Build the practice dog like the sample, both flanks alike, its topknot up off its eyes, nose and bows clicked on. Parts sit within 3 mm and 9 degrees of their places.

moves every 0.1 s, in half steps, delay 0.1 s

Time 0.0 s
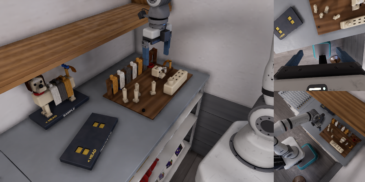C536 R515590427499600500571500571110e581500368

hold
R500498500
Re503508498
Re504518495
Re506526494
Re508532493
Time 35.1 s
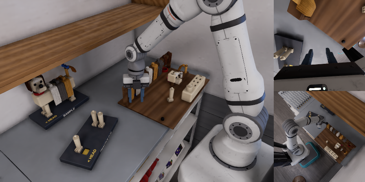C536 R496643429498599489599503510042e551524391

R595502568509484499500
R595500568509484499500
R595502568506484499500
R593502569506484499500
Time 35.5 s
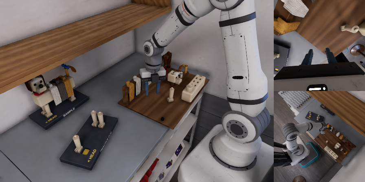C536 R515643443499600494598503521042e560522394

R592502567509484499500
R591504565509484499500
R579506556506486499500
R560510544504488500500
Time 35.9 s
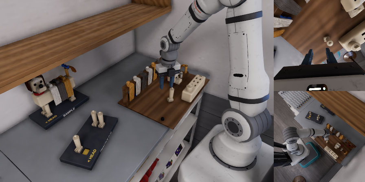C536 R534644456499600499595502532042e566521397

R537508527
R516504512503498498500
hold
hold
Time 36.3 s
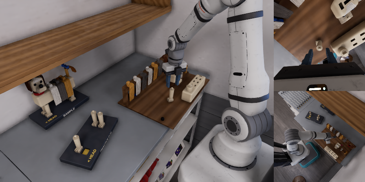C536 R540645461499600501593500536042e569522400

R500498500500500500500
hold
hold
R500512500500500500494
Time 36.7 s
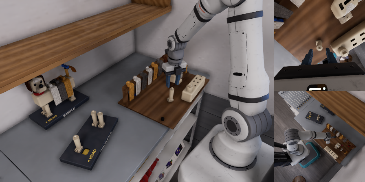C536 R540645461500600501593500537042e569522400

R500526500
R500538500
R500540500
R502536499
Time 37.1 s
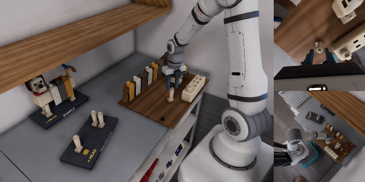C536 R540651461500600500593500537036e568523403

R502530499
R500518500
hold
hold
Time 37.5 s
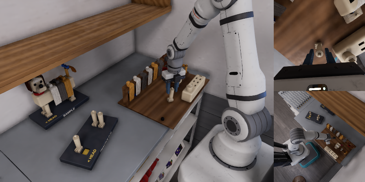C536 R540656461500600501593500536036e566525407

R500498500500500500476
hold
hold
hold
hold
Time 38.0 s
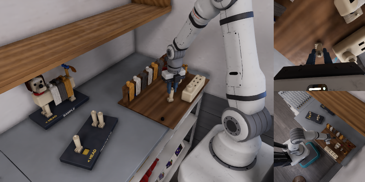C536 R540656461500600500593500536023e566525407

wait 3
R497488499
R493476495500498500500
R476476482500494500500
R458482464500488500500
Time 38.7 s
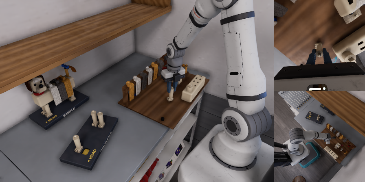C536 R540654461500600501593500537022e566524405

R435484447500484500500
R423482434498480501500
R415484429498478501500
R412486428498476501500
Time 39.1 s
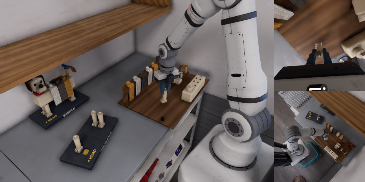C536 R528650451500600501589500546022e563522398

R411490427498476501500
R410492425499476503500
R410492425499476503500
R409492426498476501500
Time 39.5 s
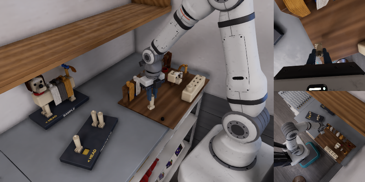C536 R510648436500600500580500560022e557522392

R409494426498476501500
R410494428498478501500
R411494427498478501500
R410494425498476501500
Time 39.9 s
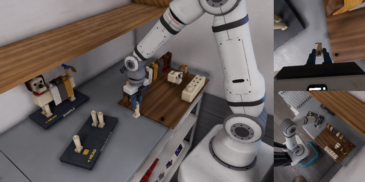C536 R492647420499600500568501573022e550523386

R409496426498476501500
R410496425498478501500
R411496427501478502500
R411498427501476502500
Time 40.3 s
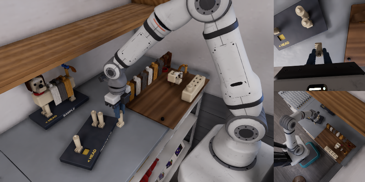C536 R474646405499600499556501583022e541526382

R411502427500476500500
R411508427498478501500
R414512427498478501500
R422516432501480502500
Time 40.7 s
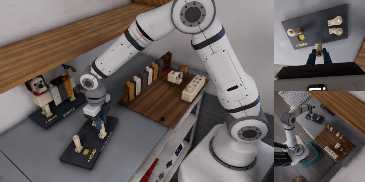C536 R456646389500600500541500591022e530531376

R437516446501484502500
R456512461498488501500
R476504479498494501500
hold
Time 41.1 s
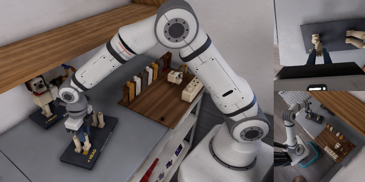C536 R443649378499600500530501595022e520538372

R500500500
hold
hold
hold
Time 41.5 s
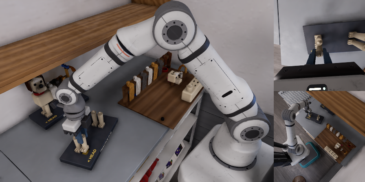C536 R442649377499600499530501596022e520538371

R501508502
R501516502
R500518500
R500512500
R500510500
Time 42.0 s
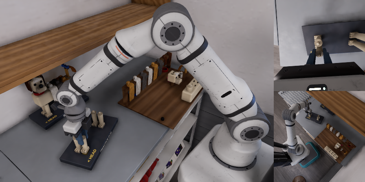C536 R442652377499600499530501596022e518539372

R500510500
R500508500
hold
hold
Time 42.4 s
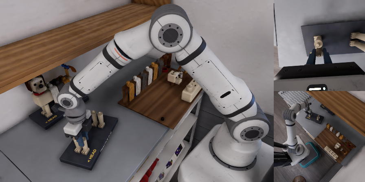C536 R442654377499600499530501595022e518540372

R500500500500500500510
hold
hold
hold
